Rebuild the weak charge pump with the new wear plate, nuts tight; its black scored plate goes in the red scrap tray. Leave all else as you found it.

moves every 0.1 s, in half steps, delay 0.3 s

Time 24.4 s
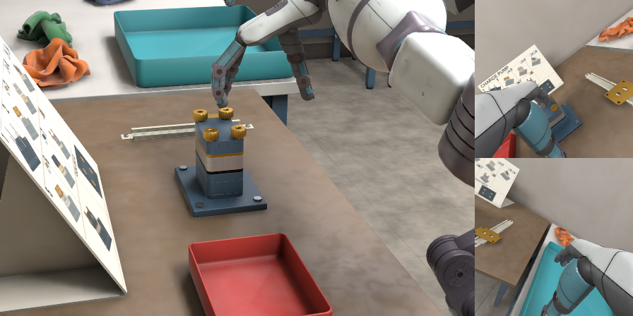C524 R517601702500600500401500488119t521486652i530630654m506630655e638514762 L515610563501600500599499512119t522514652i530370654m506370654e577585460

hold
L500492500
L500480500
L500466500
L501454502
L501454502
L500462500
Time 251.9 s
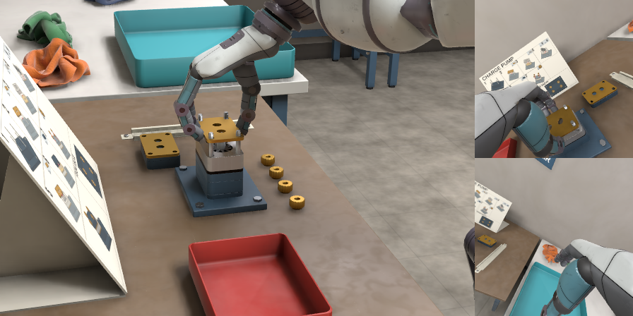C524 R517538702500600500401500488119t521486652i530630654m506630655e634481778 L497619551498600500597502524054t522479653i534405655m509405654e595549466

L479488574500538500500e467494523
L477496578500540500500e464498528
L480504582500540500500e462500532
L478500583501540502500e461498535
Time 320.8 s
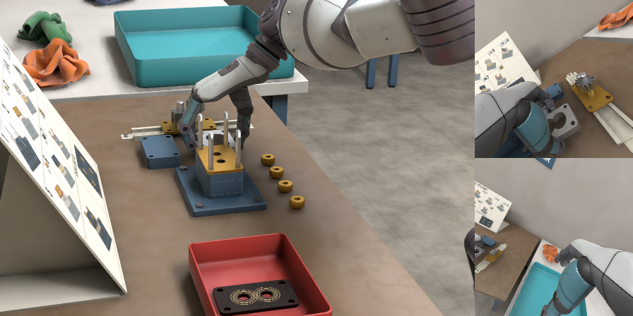C524 R517538702500600500401500488119t521486652i530630654m506630655e634481778 L495644591498600499597502524053t522479653i534405655m509405654e570559496

L500484500
L500470500
L500458500
L499444496e496470488
L501432492e497460482
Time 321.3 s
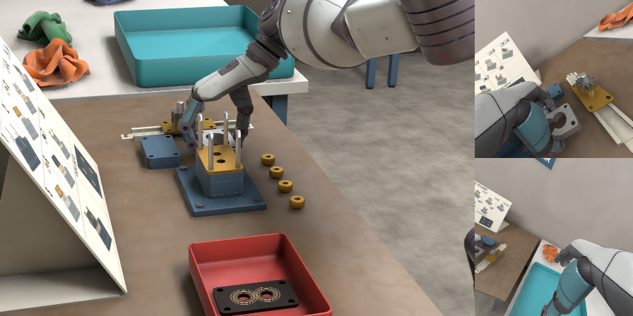C524 R517539702500600500401500488119t521486652i530630654m506630655e634481778 L495642591498600499597502524053t522479653i535406655m510405654e570558496

L501420482e502454473
L504414472e507454467
L502410463e512450460
L502414453e517450457
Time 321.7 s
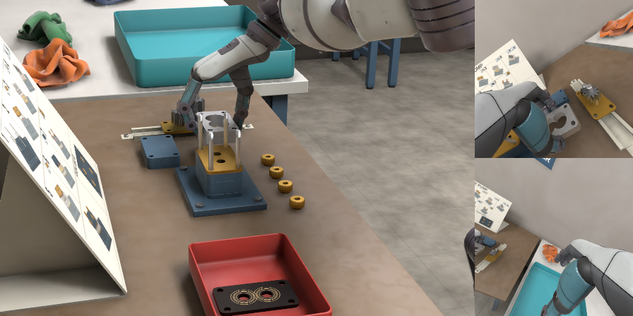C524 R517538702500600500401500488119t521486652i530630654m506630655e634481778 L495632590497600499597503524053t522479653i535406655m510405654e570553493

L501432436e530456447
L503456419e543466438
L503476406e554476436
L503490406e556482439
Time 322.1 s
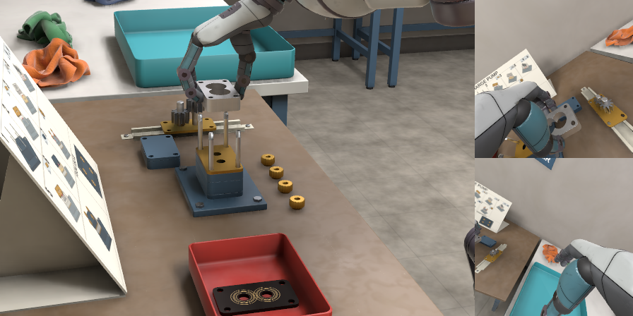C524 R517538702500600500401500488119t521486652i530630654m506630655e634482778 L496613582497600499597503524053t522479653i535406655m510405654e574541483

L504498414e552486447
L504498426e547488456
L502500440e540490467
L501504456e530494477
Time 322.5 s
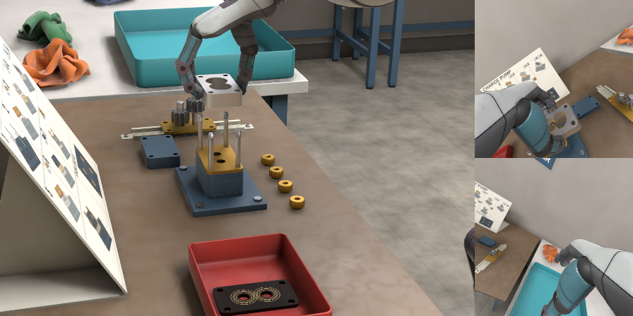C524 R517539701500600499401500488119t521486652i530630654m506630655e634482778 L496609563498600499597502524053t522479653i535406655m510405654e585537470

L500506474e517498487
L502508486e508502494
L499506496e503502498
L500502500
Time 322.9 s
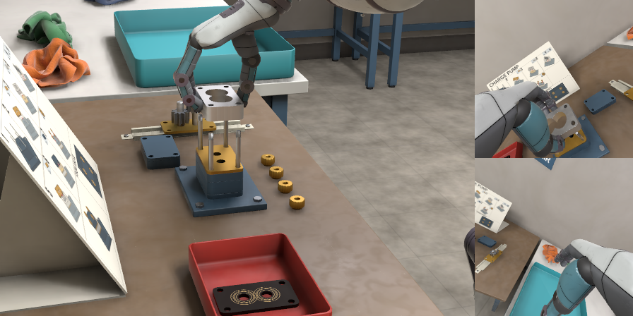C524 R517538702500600500401500488119t521486652i530630654m506630655e634481778 L497609552498600499597502524053t522479653i535406655m510405654e591536465

L500500500
hold
hold
hold
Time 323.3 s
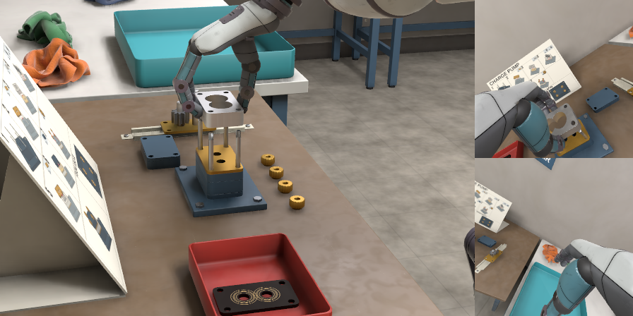C524 R517538702500600500401500488119t521486652i530630654m506630655e634481778 L496610551498600499597502524053t522479653i535406655m510405654e592536465

L502504499
L503508500
L503510500
L500508500
L500508500
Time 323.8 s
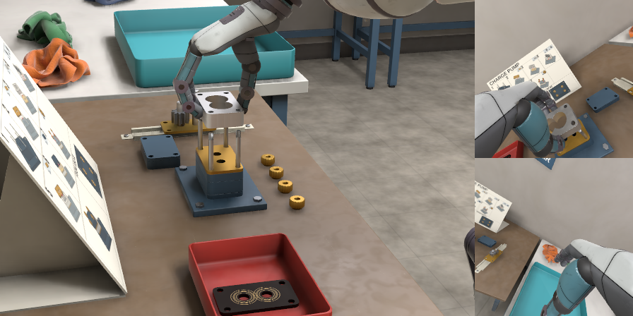C524 R517538702500600500401500488119t521486652i530630654m506630655e634481778 L497611550498600499597502524053t522479653i535406655m510405654e592537465

L500508500
L500510500
L500510500
L501506502
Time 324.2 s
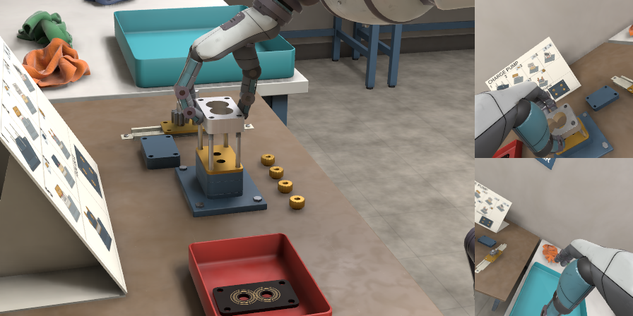C524 R517538702500600500401500488119t521486652i530630654m506630655e634481778 L497613550498600499597502524053t522479653i535406655m510405654e592537465

hold
Lt506450482m498526492
hold
L500500500
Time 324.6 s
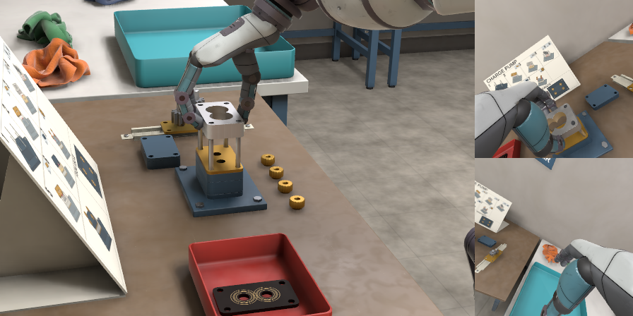C524 R517538702500600500401500488119t521486652i530630654m506630655e634481778 L497615551498600499597502524053t522479653i535406655m510405654e592538465

L500508500
L502516499
L502526499
L500534500e496512505
L501538502e496512505
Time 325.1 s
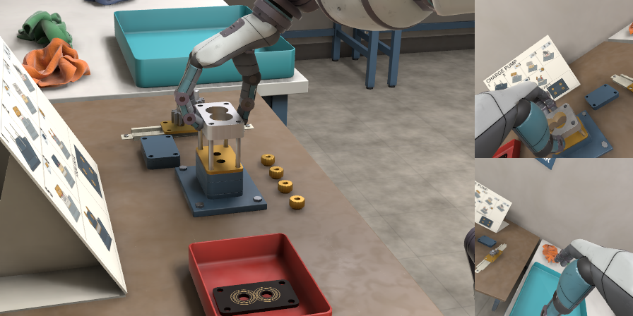C524 R517538702500600500401500488119t521486652i530630654m506630655e634481778 L497616551498600499597502524053t523479653i535406655m509405654e592539465

L500536500e496514505
L500530500e499514506
L502524499e501514504
L500514500e500508503
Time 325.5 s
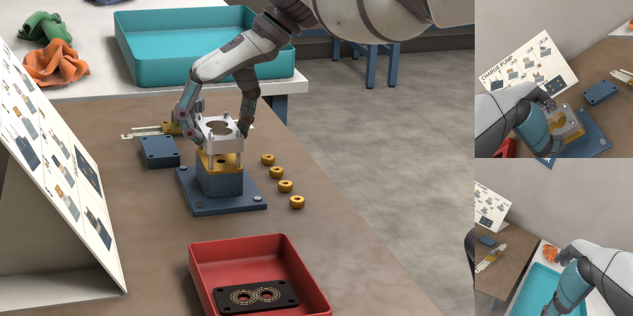C524 R517539702500600500401500488119t521486652i530630654m506630655e634481778 L497623551498600499597502524053t522479653i535406655m509405654e591541466

L501512502e498506501
hold
hold
hold
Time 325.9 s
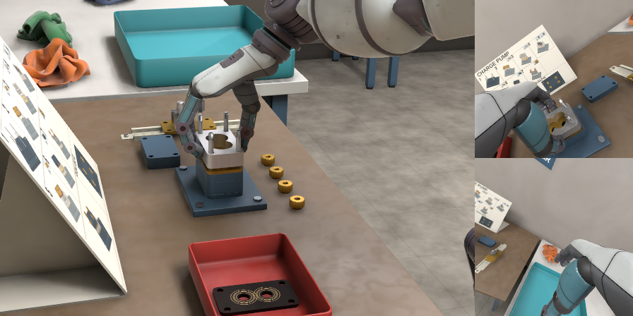C524 R517538702500600500401500488119t521486652i530630654m506630655e634481778 L497628550498600499597502524053t523479653i535406655m509405654e591544467

L500500500t504461489i497521495m499520494
L500500500500498500500t501486498i499507499m500507499
Lt500501500i501500500m500500501
Li501499500m500499500
hold
Lt501500500i500499500m500500499
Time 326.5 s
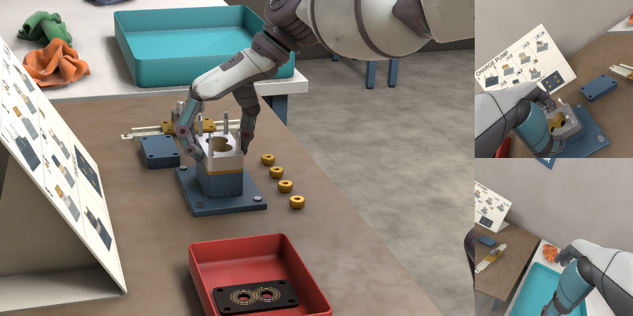C524 R517538702500600500401500488119t521486652i530630654m506630655e634481778 L497629551498600499597502525054t522480653i534405655m510405655e591544467

Lt500502500i500497500m500498500
L500498500t500506500i499494500m500494500
Lt499508500i499491500m499490500
Lt499508500i499490500m499490500
Lt499504500i500494500m500495500
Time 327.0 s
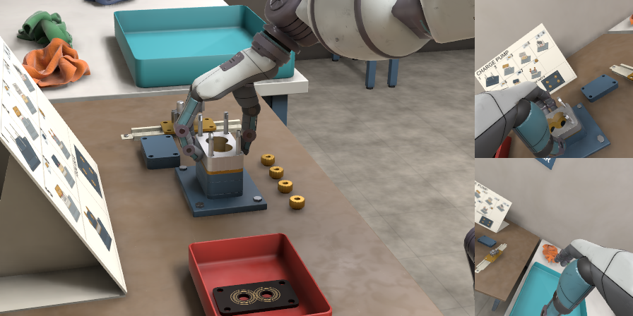C524 R517539702500600500401500488119t521486652i530630654m506630655e634482778 L497629551498600499597502525059t523482653i535402655m510402655e591544467

Li500499500m500499500
Li500502500m500502500
hold
hold
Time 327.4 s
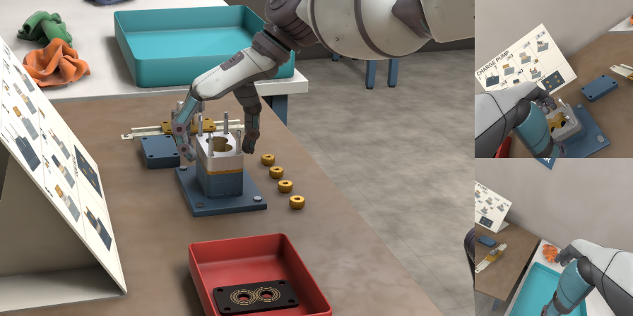C524 R517538702500600500401500488119t521486652i530630654m506630655e634482778 L497628551498600499597502525078t521491653i534392655m509392655e591544467

L500488500
L500476500
L500458500
L503450500
L502444499e501470492
L500448500e499470493
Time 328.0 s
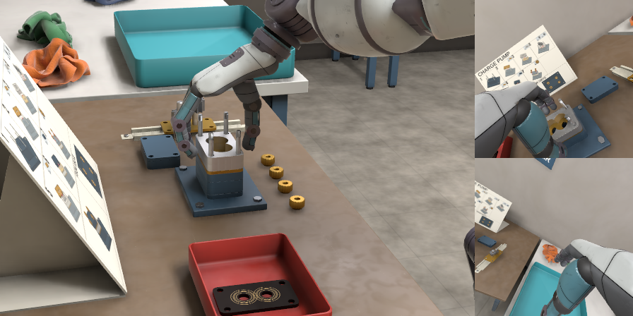C524 R517538702500600500401500488119t521486652i530630654m506630655e634482778 L497626551498600499597502525077t521491653i534393655m509394655e591543467

L500456500e499476496
L501470502
hold
L498496501
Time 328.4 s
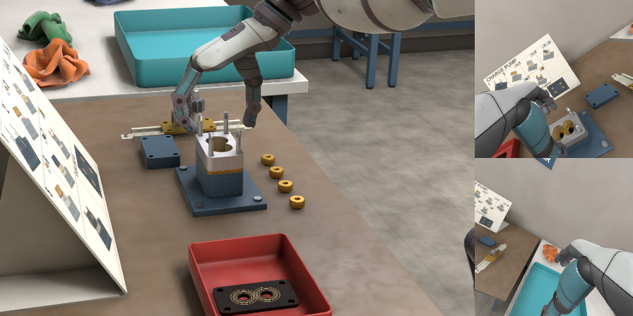C524 R517538702500600500401500488119t521486652i530630654m506630655e634481778 L497615550498600499597502525077t521491653i534393655m509394655e592538465

hold
hold
hold
Lt500502500i498497500m500506498
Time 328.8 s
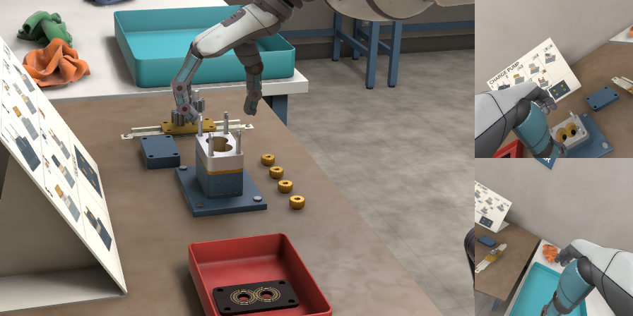C524 R517539702500600500401500488119t521486652i530630654m506630655e634481778 L497612551498600499597502525077t521491653i534393655m509394655e592537465

Lt500509501i495489501m498523487
Lt500517500i492483500m498546464
Lt500519498i492484498m500542447
Lt501513498i493489497m501523456
Lm501506476
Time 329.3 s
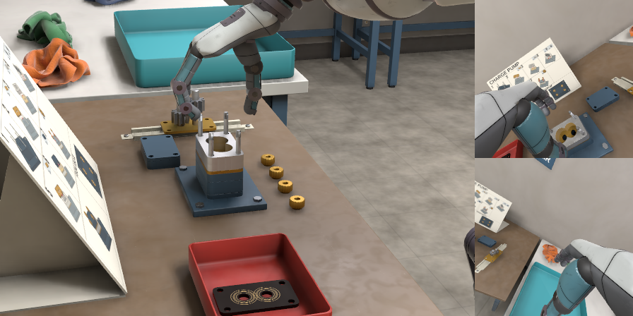C524 R517538702500600500401500488119t521486652i530630654m506630655e634481778 L497611551498600499597502525078t521494654i532388655m508404650e592537465

hold
hold
hold
L499494506t500498501i500509502
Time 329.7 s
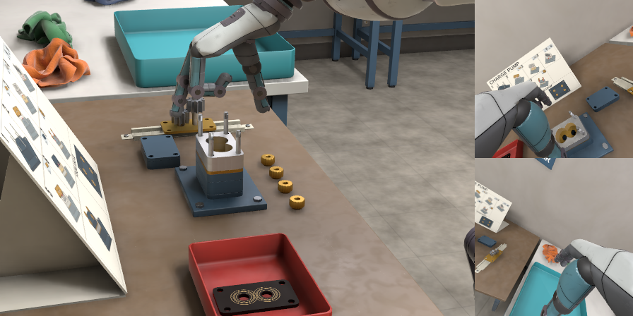C524 R517538702500600500401500488119t521486652i530630654m506630655e634481778 L497611551498600499597502525085t522514652i522370653m508445594e592537465

L496490518t500495501i500513502
L493490536t500492501i500514501
L489494554t499489501i499511500
L485498575t499489501i499510500e449506545
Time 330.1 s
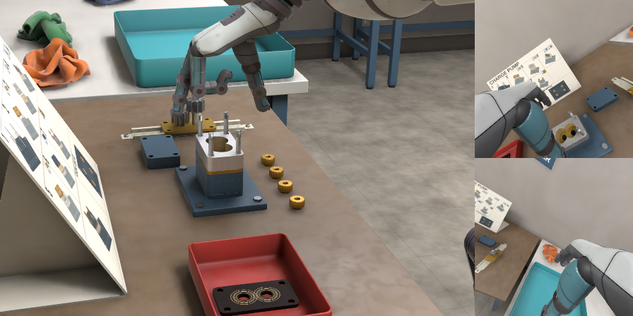C524 R517538702500600500401500488119t521486652i530630654m506630655e634481778 L497610552498600499597502525079t522512652i522379654m508446593e591536465

L481500590t500493499i500510500e439506558
L480502599t500495499i500510500e435510566
L480504599t500494499i500510500e438516571
L480510599501502502500t500491500i500511500e442518573
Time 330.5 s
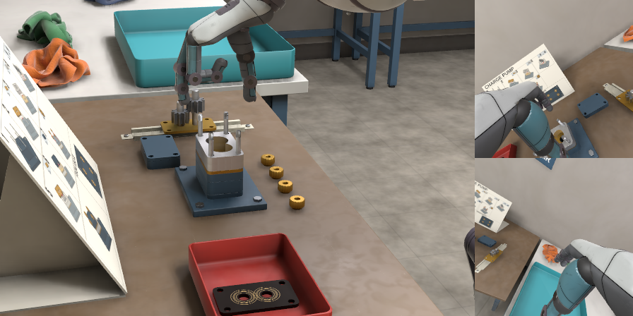C524 R517538702500600500401500488119t521486652i530630654m506630655e634481777 L494610566498600500597502525058t521499654i521394655m508446593e581538474

L479512597t500490500i501511500e445518576
L481518596t500489500i501511500e447520579
L481516596t500490500i501511500e451520584
L481516596t500490500i501506500e457518584
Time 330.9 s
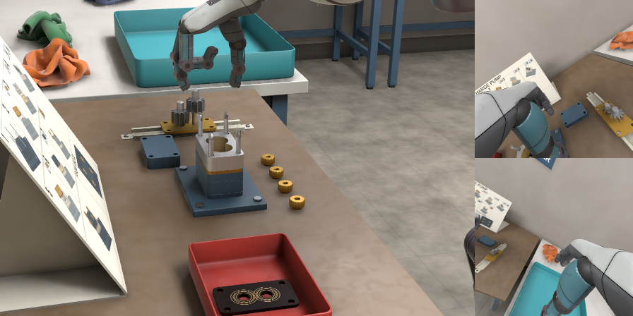C524 R517538702500600500401500488119t521486652i530630654m506630655e633481777 L490611587498600500597502524042t521489653i522407655m508446593e568541490

L483516592t500489500i500505500e461518581
L486516577t500489500i500504500e468516570
L488512563t500489500e476512557
L492506545t501496499i501505499m500500499
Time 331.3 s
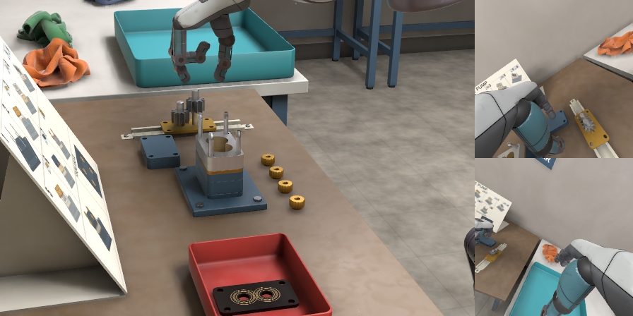C524 R517538702500600500401500488119t521486652i530630654m506630655e634481777 L486614604498600500597502524026t521478653i523416655m508446593e561544502

L495504529t501483495i503519494m500500497
L497502512t500498500i500499500m501500500
L498502507t500498500i500500501m500500501
Lt501489498i501508498m500500498
